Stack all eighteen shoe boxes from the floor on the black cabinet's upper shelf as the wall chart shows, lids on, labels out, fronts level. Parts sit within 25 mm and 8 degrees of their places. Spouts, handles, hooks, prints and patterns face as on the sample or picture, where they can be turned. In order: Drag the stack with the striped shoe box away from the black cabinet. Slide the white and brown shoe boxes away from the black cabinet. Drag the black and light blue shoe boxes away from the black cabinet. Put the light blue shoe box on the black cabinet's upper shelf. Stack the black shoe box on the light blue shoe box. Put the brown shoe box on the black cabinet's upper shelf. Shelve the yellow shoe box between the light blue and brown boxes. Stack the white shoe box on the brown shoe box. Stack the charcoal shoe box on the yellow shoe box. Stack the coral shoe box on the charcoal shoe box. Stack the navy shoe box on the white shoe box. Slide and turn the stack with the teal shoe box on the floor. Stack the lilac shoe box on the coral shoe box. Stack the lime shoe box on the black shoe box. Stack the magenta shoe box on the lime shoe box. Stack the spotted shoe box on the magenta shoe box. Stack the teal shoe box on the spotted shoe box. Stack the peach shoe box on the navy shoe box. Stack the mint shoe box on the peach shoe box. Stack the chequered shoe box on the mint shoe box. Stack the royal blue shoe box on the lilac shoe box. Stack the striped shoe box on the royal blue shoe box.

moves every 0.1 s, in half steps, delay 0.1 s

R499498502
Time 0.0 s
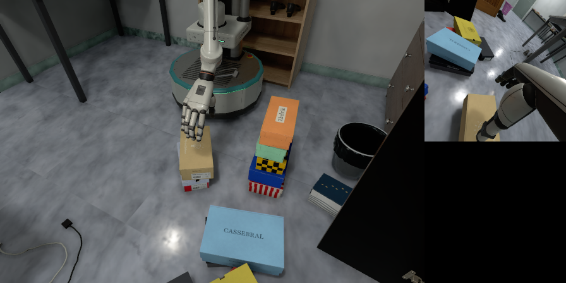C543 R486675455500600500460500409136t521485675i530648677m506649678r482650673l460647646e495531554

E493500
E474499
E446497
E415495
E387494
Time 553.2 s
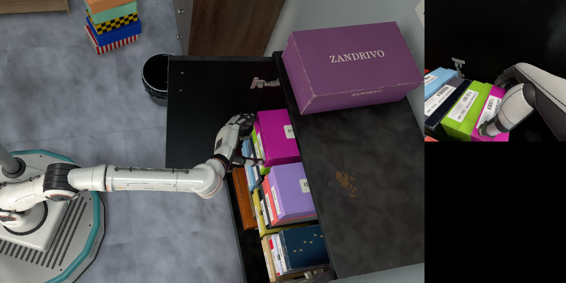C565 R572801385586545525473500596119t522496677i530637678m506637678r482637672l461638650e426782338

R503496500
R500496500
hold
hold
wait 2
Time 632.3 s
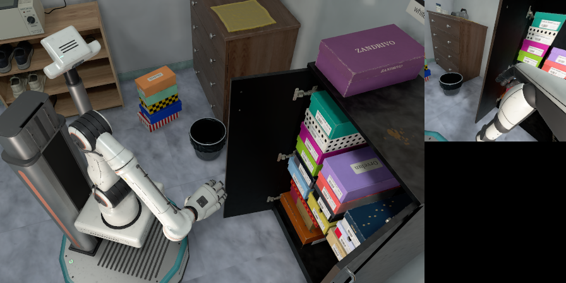C550 R487803428493588547576474560136t522482674i530651676m506651677r482651672l460649645e408688419

R500500500 B493514516
B488521524
B484528532
B481534540
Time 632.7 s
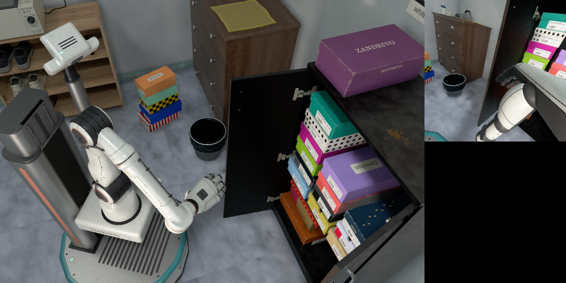C550 R486803438491588547573474563136t522482674i530651676m506651677r482651672l460649645e407688426

B478539547
B474544553
B471549559
B469553563
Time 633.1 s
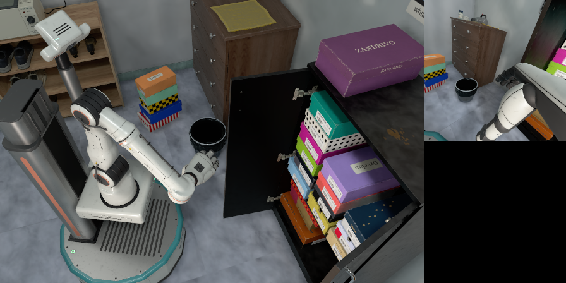C550 R478803470484588545564474573136t522482674i530651676m506651677r482651672l460649645e402688447

B467556566
B465558569
B464559572
B464560573
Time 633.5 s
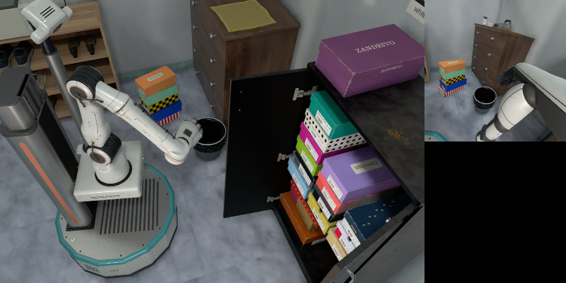C550 R459803514476588541548474584136t522482674i530651676m506651677r482651672l460649645e389688476

B464560572
B464560571
B465557569
B467554566
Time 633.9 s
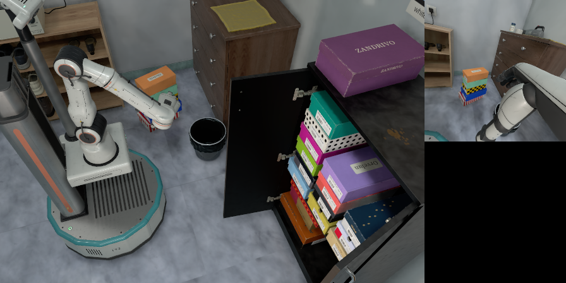C550 R429803557467588534528474593136t522482674i530651676m506651677r482651672l460649645e369688505

B469552563
B472549557
B475544552
B478538546
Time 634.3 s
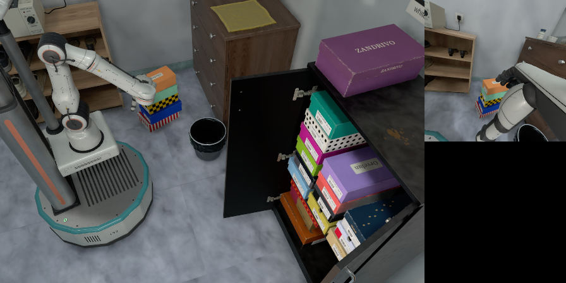C550 R396803588462588527510474596136t522482674i530651676m506651677r482651672l460649645e347688525

B482532538
B486525529
B490519523
B494512514
